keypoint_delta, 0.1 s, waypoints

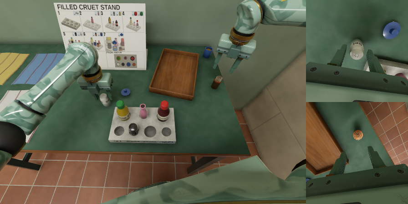R 289 381 428, 1 100 -1, 91 -1 -42, 55. L -212 471 344, 0 100 -1, 100 0 -1, 53. Base. Head -15 56. Camera 1327, 0 83 56, 100 0 0

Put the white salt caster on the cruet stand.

R519520514501500504500501501 L500507500500500501500500501 B500500500 E502500
